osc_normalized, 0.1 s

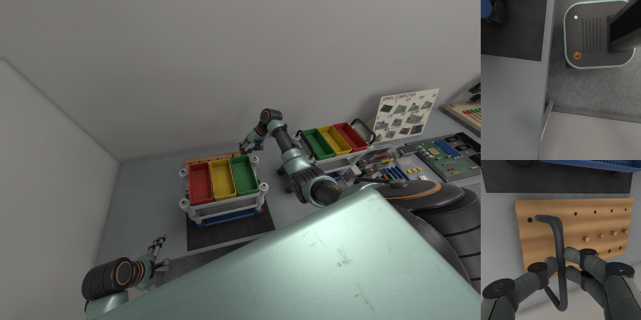R 578 -251 170, 10 44 -89, 14 88 45, 3, tips 0 -10 145, 12 10 147, -12 10 146. L 233 216 137, 3 -16 -99, -99 11 -5, 126, tips 0 102 126, 12 -102 129, -12 -101 130. Base. Head -23 55. Camera 119 -29 828, 53 -22 -82, -39 -92 0

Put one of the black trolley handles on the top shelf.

[-0.047, -0.006, 0.133, -0.021, -0.019, -0.003, 1.00, 0.000, 0.000, 0.000, 0.000, 0.000, 0.000, 0.000, 0.000, 0.000, 0.000, 0.000, 0.000, 0.000, 0.000, 0.000, -1.00, 0.000, 0.000, 0.000, 0.000, 0.000, 0.000, 0.000, 0.000, 0.000, 0.000, 0.000, 0.000, 0.000, 0.000]
